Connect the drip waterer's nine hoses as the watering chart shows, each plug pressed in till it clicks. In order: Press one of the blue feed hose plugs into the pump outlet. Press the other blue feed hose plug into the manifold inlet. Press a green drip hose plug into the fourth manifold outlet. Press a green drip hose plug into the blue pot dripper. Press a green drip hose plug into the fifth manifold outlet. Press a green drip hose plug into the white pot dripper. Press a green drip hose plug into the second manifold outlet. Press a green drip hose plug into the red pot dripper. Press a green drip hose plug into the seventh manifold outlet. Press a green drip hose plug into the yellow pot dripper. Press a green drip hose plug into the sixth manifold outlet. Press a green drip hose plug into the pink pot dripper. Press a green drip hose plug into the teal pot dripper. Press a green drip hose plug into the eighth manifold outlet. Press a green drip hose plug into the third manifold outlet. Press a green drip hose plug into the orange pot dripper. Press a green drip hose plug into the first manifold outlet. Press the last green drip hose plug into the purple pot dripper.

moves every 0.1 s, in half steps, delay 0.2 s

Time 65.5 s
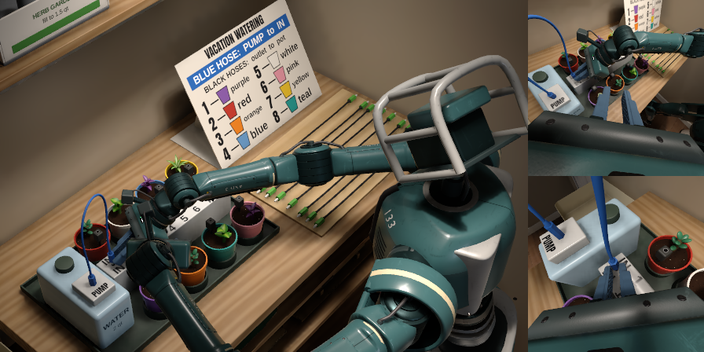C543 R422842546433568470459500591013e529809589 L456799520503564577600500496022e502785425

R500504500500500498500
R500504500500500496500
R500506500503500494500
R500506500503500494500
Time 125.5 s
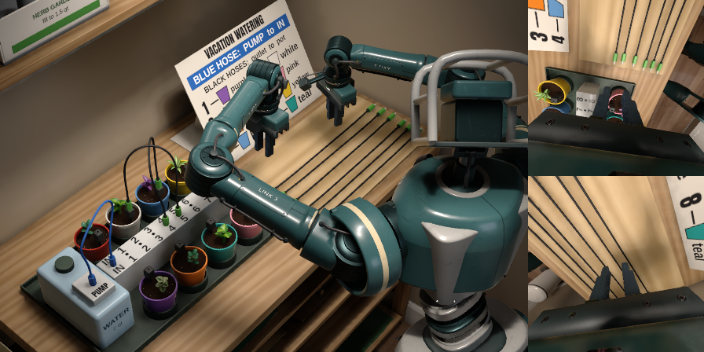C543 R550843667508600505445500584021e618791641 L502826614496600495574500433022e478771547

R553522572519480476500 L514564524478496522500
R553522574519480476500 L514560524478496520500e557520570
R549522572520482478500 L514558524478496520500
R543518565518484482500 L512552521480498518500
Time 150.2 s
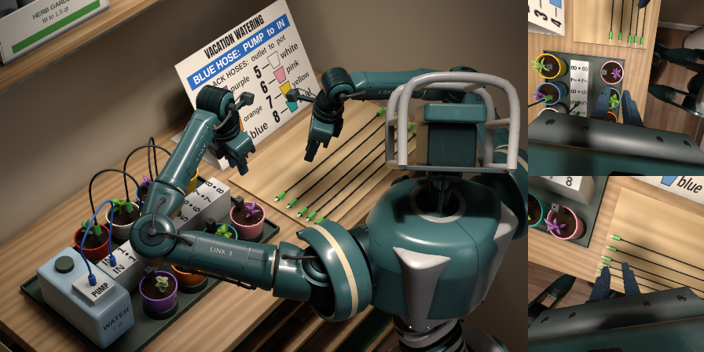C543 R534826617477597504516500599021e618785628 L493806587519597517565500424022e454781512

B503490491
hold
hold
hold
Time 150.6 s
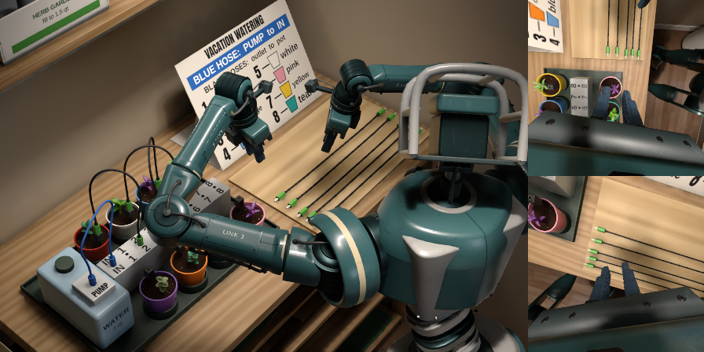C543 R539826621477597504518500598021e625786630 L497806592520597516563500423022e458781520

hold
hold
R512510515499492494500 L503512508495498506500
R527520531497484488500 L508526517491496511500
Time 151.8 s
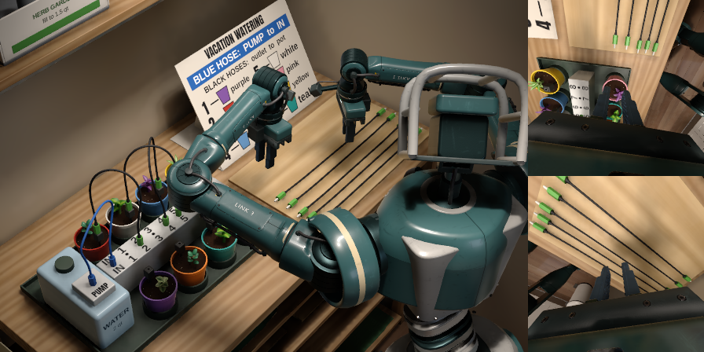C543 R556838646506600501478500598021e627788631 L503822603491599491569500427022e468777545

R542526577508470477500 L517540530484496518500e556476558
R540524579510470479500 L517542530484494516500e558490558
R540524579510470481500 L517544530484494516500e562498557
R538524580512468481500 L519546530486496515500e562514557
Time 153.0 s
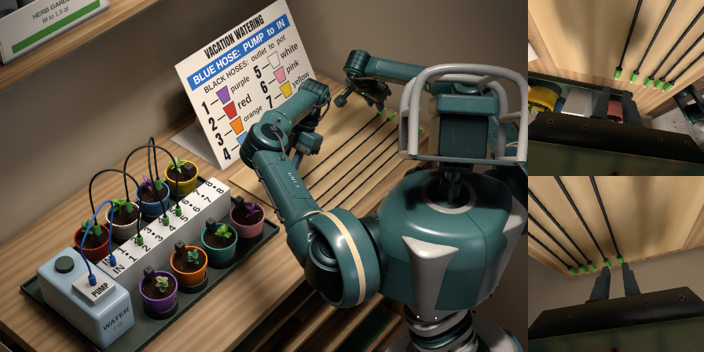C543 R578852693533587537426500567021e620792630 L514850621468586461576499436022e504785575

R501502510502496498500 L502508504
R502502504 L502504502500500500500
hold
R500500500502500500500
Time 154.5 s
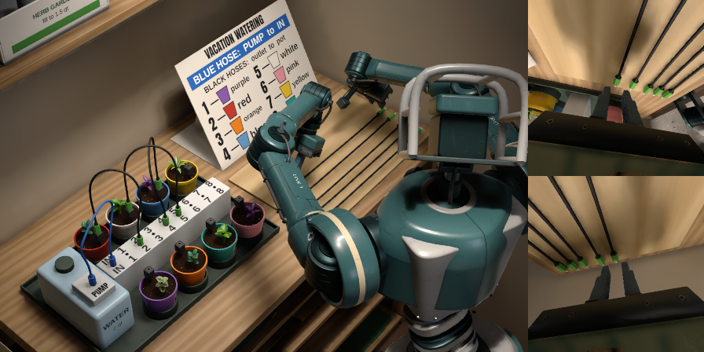C543 R578853696533585540423500564021e620792630 L514853622468586461577500436022e505787576

hold
R509510509509500491500 L493512491489500509500
R516522516518502484500 L488524483480502516500
R516530516518502484500 L488530483482502516500
R513530513513502487500 L489528487487502513500
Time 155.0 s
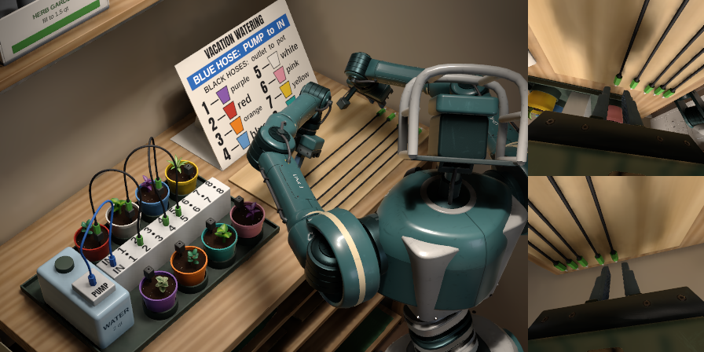C543 R580855697537582544424500564021e618794629 L513854620464583457577500436022e509790577

R507528507509500493500 L495528491491502507500
R504526502504500496500 L496526496496500504500
R502520502 L498520500
R500514500 L500516500
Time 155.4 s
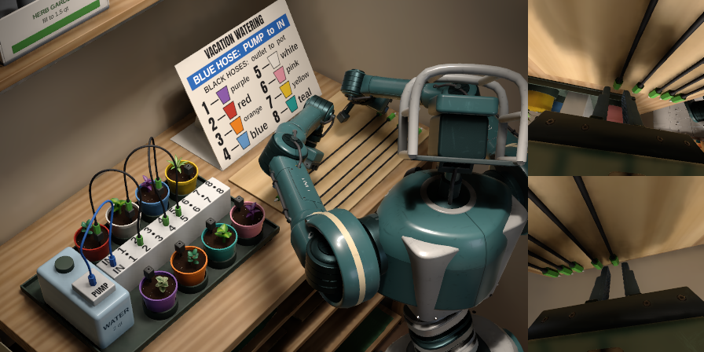C543 R582862699544574551424500565021e616798628 L511861618457575450576500435022e513795578

hold
hold
hold
R500500500500500500478 L500500500500500500478
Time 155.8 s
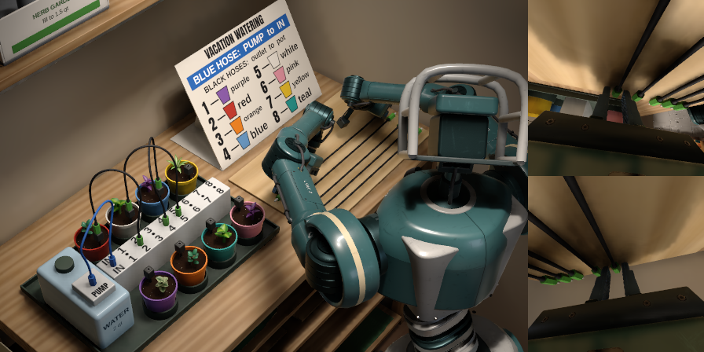C543 R582864699544574551424500565021e615799628 L511863618457575450576500435022e514797578

hold
hold
hold
hold
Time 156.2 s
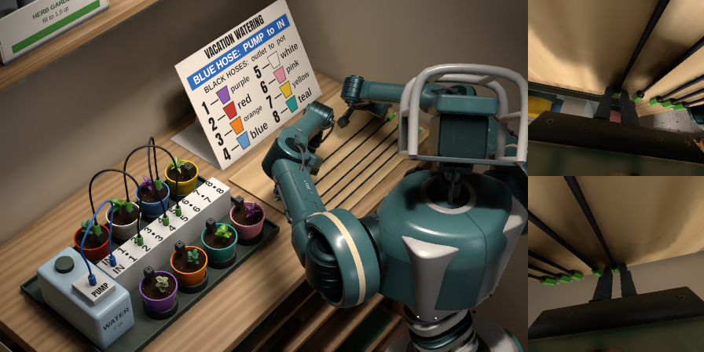C543 R582864699544574551424500565013e615799628 L511863618457575450576500435014e514797578

hold
R498494498500500502500 L500494500502500500500
R496482496498500504500 L502482500504500498500
R491468487493502507500 L502466500507498493500
R483458474487504513500 L502454496511494489500
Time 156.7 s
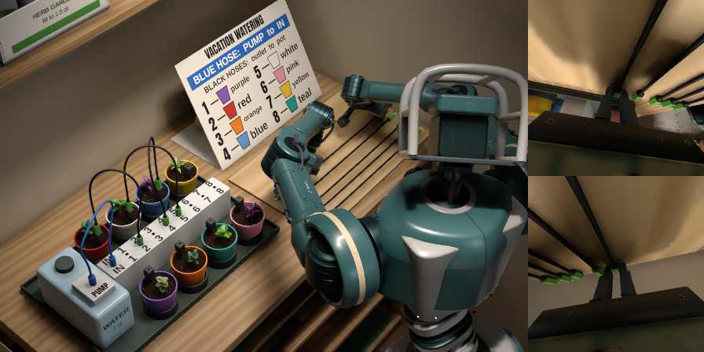C543 R582861699543576550424500565013e616798628 L512861618458576451576500435014e512795578

R474454461482506516500 L503450490518490486500
R467458450478508520500 L503450486522488482500
R466464444476510522500 L504454484524486480500
R469468446478510522500 L506460485524484482500
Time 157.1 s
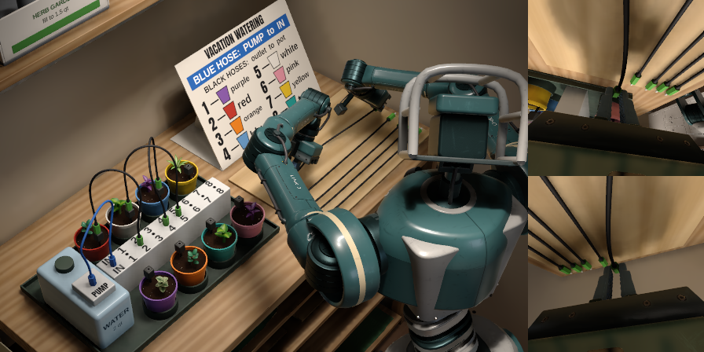C543 R577853691535585538427500568013e620792630 L512851616468586459580501440014e499784573

R473472453480510522500 L507464487524482482500
R478472463482512520500 L509464491526482483500
R483472470484512518500 L511462495526482485500
R488470477484510516500 L512460499526482487500
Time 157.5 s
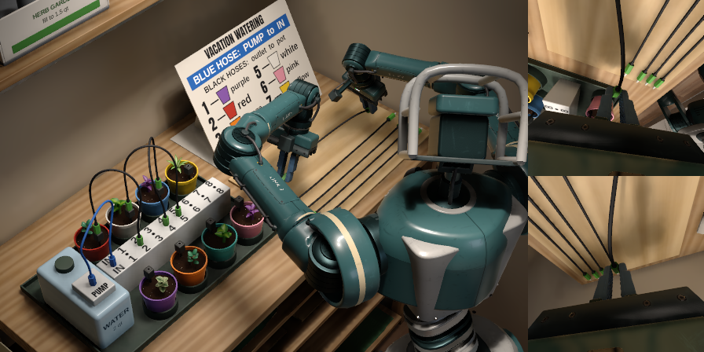C543 R571846680523595522433499574013e623788630 L514843613485595474587501451014e485778563

R492468485486510517500 L514460503526482487500
R491468487488512517500 L514460505526480487500
R491468489488514515500 L511462507525480489500
R489470489488514515500 L511462509525478491500
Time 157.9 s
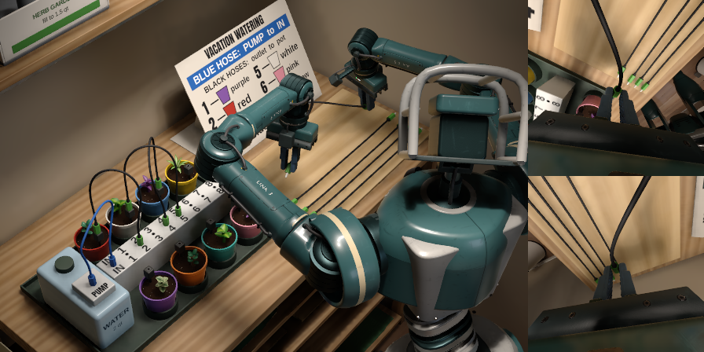C543 R568839676512599510440499580013e626786630 L517834614497600493593500464014e478773555

R487474487491514513500 L509466509523480494500
R489480487493512511500 L505472509519482496500e490478479
R491486491495506508500 L502484504510488497500e494486485
R496494498498502504500 L500494502504496498500
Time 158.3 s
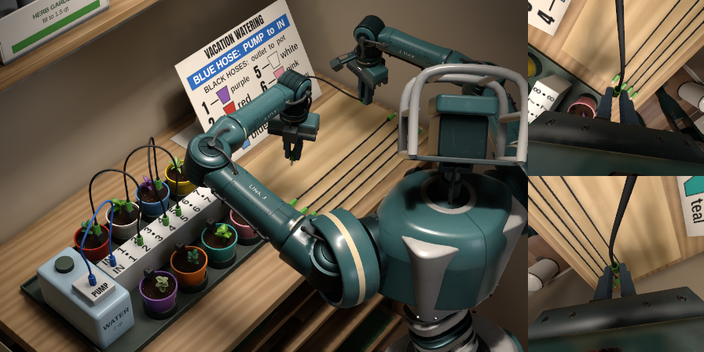C543 R566833673503600502448500585013e627785630 L519827616502599510598501478014e474770549

hold
L500500500500500500500
hold
hold
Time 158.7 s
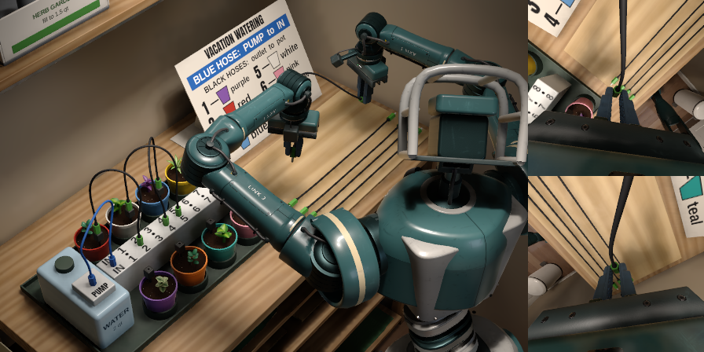C543 R565832673501600501449500586013e627785630 L519826616502599512598500480014e473769549

B500500504
B500500516
L500500500 B500501532
B499501547
B499500559
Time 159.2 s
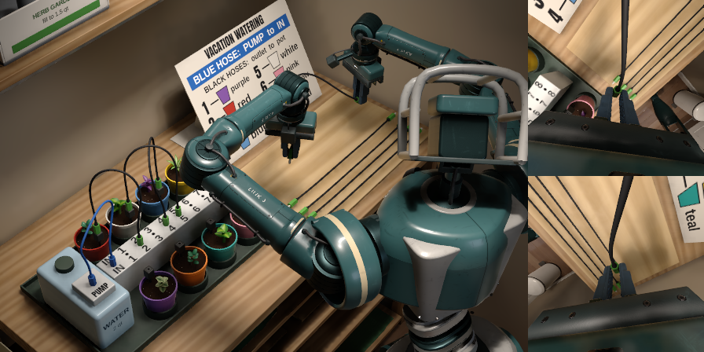C543 R558832672501600501445500583013e621785632 L514826612501599512599500485014e472769543

B500500565
R500500500 B500500566
B500501563
B499501555
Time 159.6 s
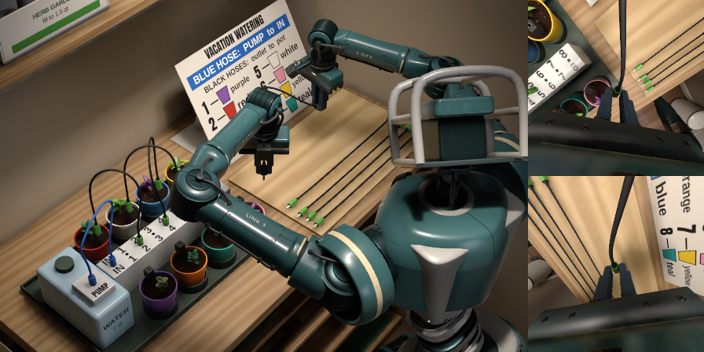C543 R525832661501600501428500569013e599785636 L495826593499599512600500507014e469769520

B499500543
B500500528
hold
hold
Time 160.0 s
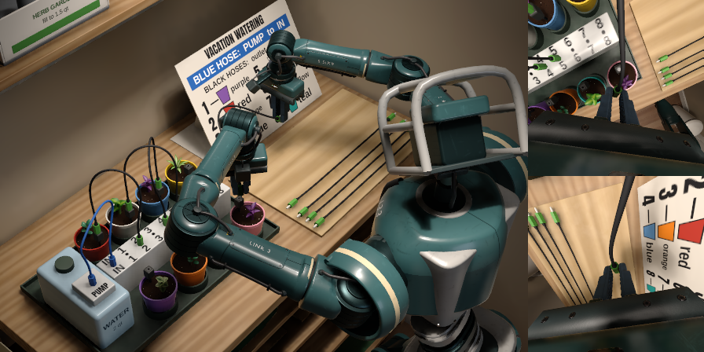C543 R509832652501600501421500561013e582785636 L487826582498599512598500518014e470769503

hold
hold
hold
hold
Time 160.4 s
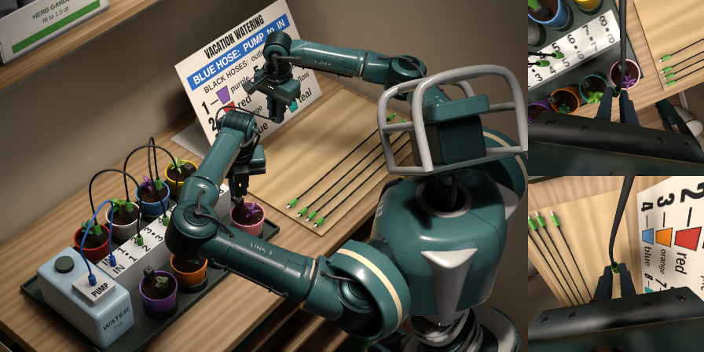C543 R509832653501600501421500561013e582785636 L487826582497599512598500518014e470769503

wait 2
R496498498498502502500 L497502506506492501500
R492496497496502504500 L495502510512486501500
R486494495493504505500 L491504513518480504500
R485492494491506507500 L488506517521476506500
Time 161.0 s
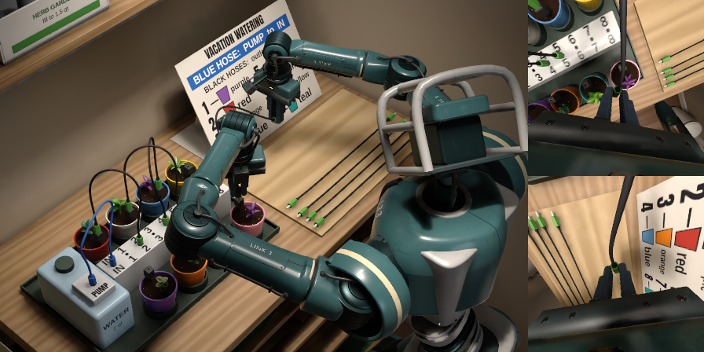C543 R509832652500600500421500562013e582785635 L487826583497599515598500522014e470769502

R483492494491506509500 L488504519523476508500
R481492494491506509500 L486504521523476508500
R481490492491506509500 L480504520525476511500
R479488492491506509500 L478504518525478513500
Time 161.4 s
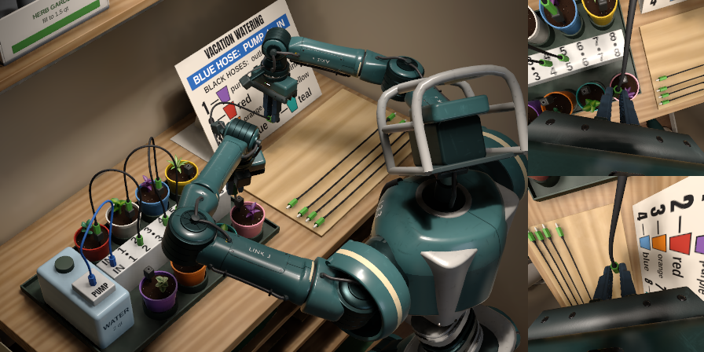C543 R505830651495600494424500565013e580785635 L484827587488595529592500538014e469770499

R477488492489506509500 L474500517525480515500
R477490492489508511500 L468498519525480515500
R477488492489508511500 L462498518524480517500
R475486491489506511500 L460498520524480517500
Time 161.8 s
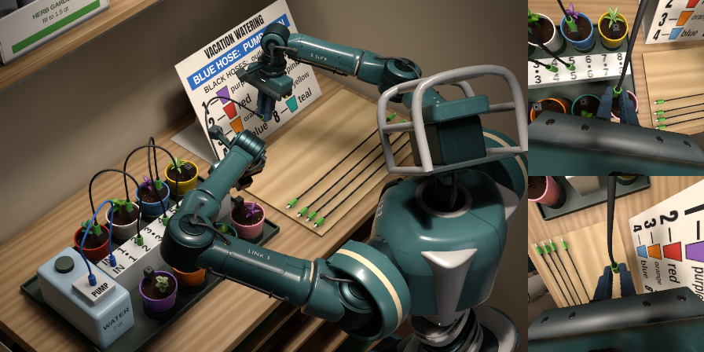C543 R500828649487598486427500569013e578785633 L479827591472586543585500553014e468771497

R473486491491506511500 L460500520522482516500
R475488491491508511500 L460504518519486514500e499512508
R477488492491508511500 L464514516513488511500e499508508
R477488492491506511500 L472520515509492509500e499512510
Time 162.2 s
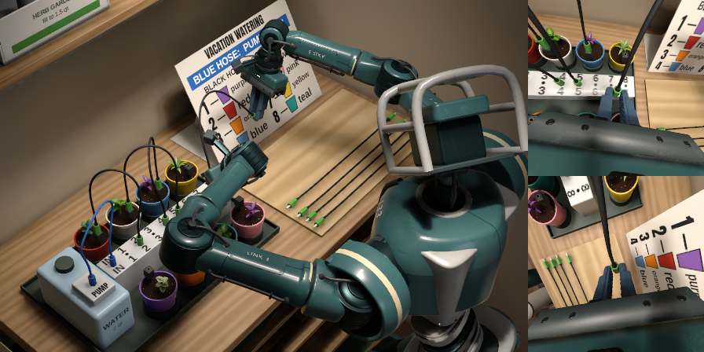C543 R495825647478595479431500572013e576785632 L470827595456573552577500564014e468773498

R481490494493504507500 L483520510505496507500e499516510
R486494495495502506500 L489516507
L496510504
R498498500 L500504502
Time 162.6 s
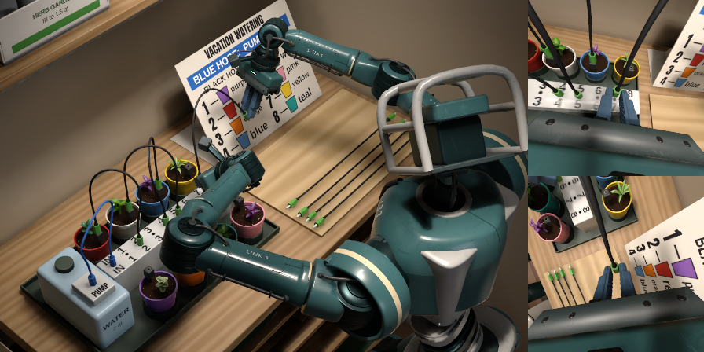C543 R490823645471592475434500575013e575786631 L465831598449567554573500568014e467776500

R498498500500502500500
hold
hold
R502500502
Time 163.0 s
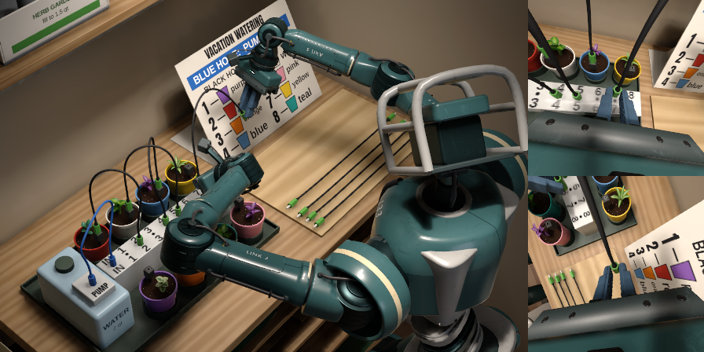C543 R490822645470592474435500576013e575786631 L464832598449567554573500568014e467777500

hold
R500500500
L500502500
L506514503
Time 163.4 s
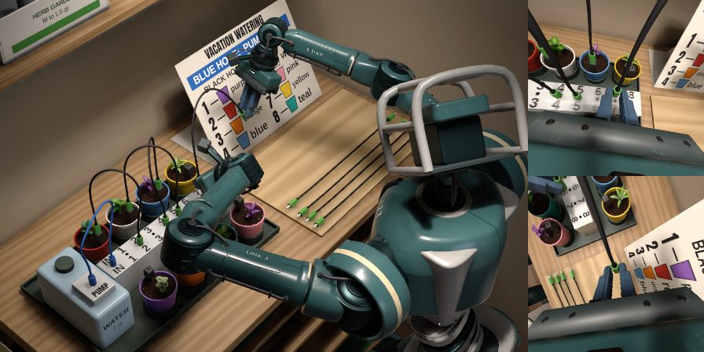C543 R490822645470592474435500576013e575786631 L464832598449567554573500568014e467777500

L510526505
L508528505
L504522502
L502518500
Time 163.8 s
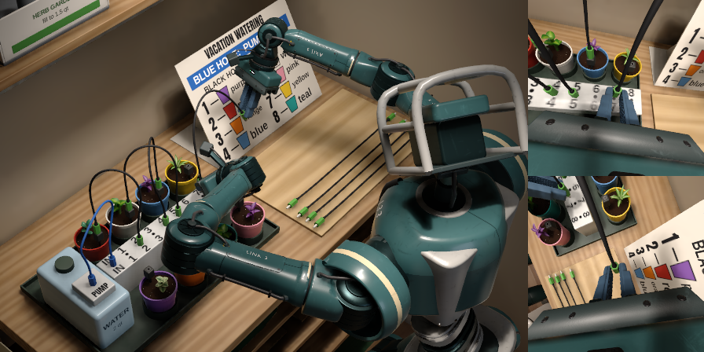C543 R490822645470592474435500576013e575786631 L466836599449567554573500568014e467779502

L500516500
L500516500
L500516498
L500518498
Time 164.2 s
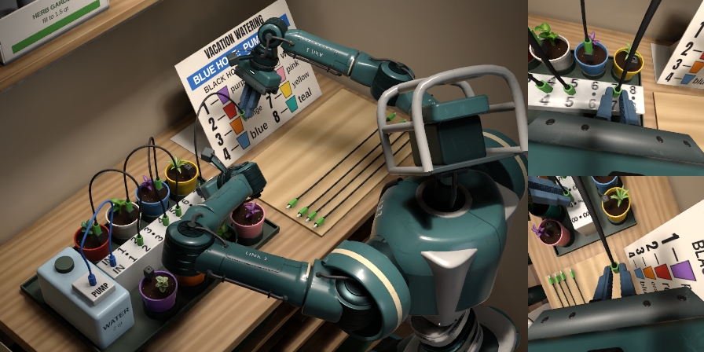C543 R490822645470592474435500576013e575786631 L466840599449567554573500568014e467781503

L500524496
L502530496498498498500
L503532494e501506506
Le500504502
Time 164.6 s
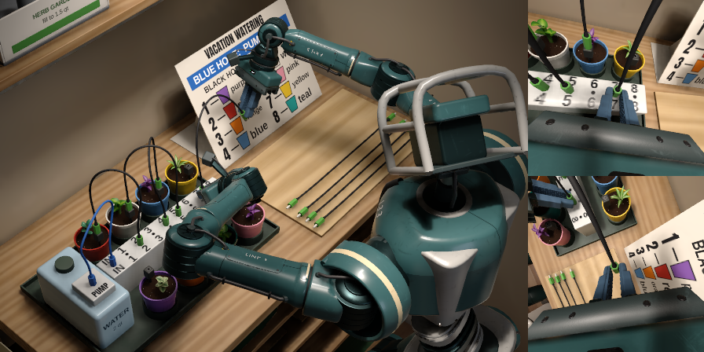C543 R490822645470592474435500576013e575786631 L466842599448565555573500568014e467784503

hold
L500510498
L498500498
L498498498
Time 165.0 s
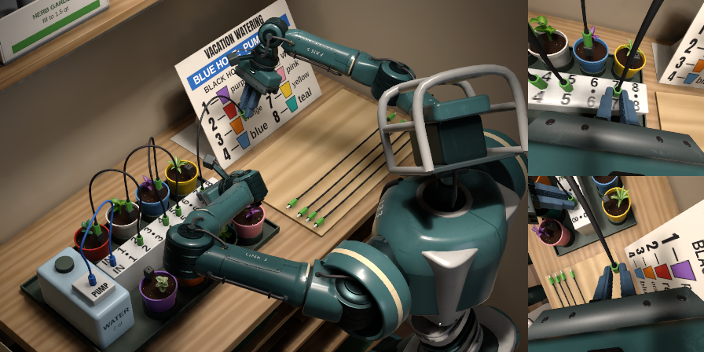C543 R490822645470592474435500576013e575785631 L466843599448565555573500569014e467783503

hold
hold
hold
hold
